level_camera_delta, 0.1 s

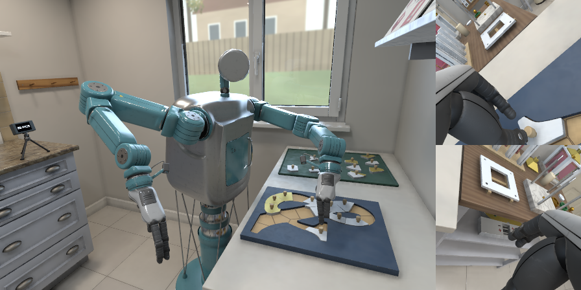R -171 405 545, -4 100 3, 49 5 -87, 96, tips 15 -12 123, 21 106 124, 4 106 125. L 299 449 689, 0 100 0, 37 0 93, 9, tips 15 -30 125, 15 -64 126, 6 -44 74. Base. Camera 527, -1 28 96, 100 4 0

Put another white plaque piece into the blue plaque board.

R500500500 L501499501500492500499t500500500i500501500m500501499 B500500500
